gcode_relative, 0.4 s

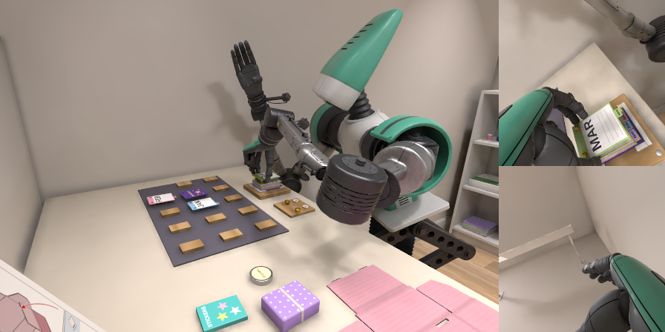R 450 -113 394, 27 88 39, 20 -45 87, 96, tips 15 -12 123, 21 106 124, 4 106 125, -13 107 122, -28 104 102. L 425 -33 56, 1 -3 -100, -37 93 -3, 53, tips 16 -13 125, 24 -81 125, 6 -81 125, -10 -41 61, -21 -40 55. Base. Camera 578 820 362, -13 -94 -31, -99 13 -1

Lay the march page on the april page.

T2 G91 G1 X0.4 Y0.1 Z-7.7 A0.0 B0.0 C0.0 S38.2
